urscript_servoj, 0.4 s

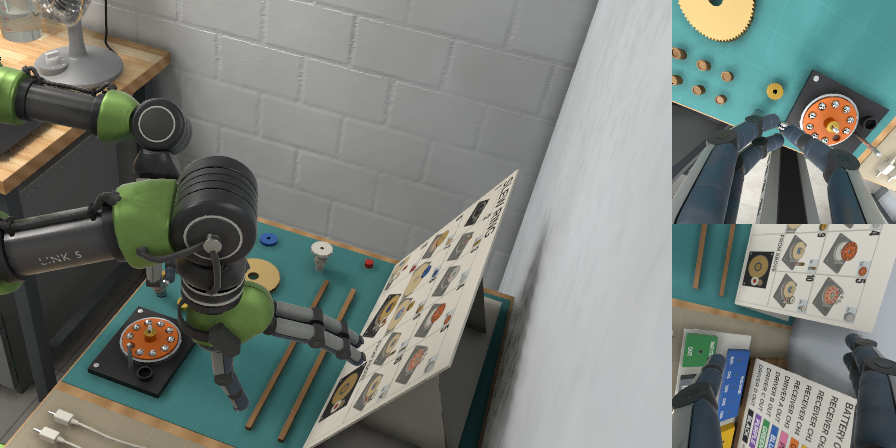R joints -17 20 88 0 -109 0, 639 -48 234, 59 19 -78, 75 23 62, 126, tips 0 -75 146, 12 74 147, -12 74 147. L joints 7 -15 101 40 -83 93, 375 189 74, 0 1 -100, 25 -97 -1, 2, tips 0 9 146, 12 -13 148, -12 -6 146. Torso joints 839. Camera 736 -551 854, -11 77 -62, 97 23 11
servoj([-0.2982, 0.3410, 1.5304, 0.0035, -1.8949, -0.0080]) # right
rq_move(0) # right
set_thumb([0.000, -0.075, 0.146]) # right
set_index([0.012, 0.074, 0.147]) # right
set_middle([-0.012, 0.074, 0.147]) # right
servoj([0.1282, -0.2634, 1.7709, 0.6926, -1.4432, 1.6236]) # left
rq_move(251) # left
set_thumb([0.000, 0.009, 0.146]) # left
set_index([0.012, -0.013, 0.148]) # left
set_middle([-0.012, -0.006, 0.146]) # left
set_torso([0.839])

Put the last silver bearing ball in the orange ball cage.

servoj([-0.2979, 0.3415, 1.5294, 0.0038, -1.8944, -0.0084]) # right
servoj([-0.1814, -0.2690, 1.7153, 0.6911, -1.2395, 1.7744]) # left
rq_move(255) # left
set_thumb([0.000, 0.007, 0.145]) # left
set_index([0.012, -0.007, 0.146]) # left
set_middle([-0.012, -0.007, 0.146]) # left
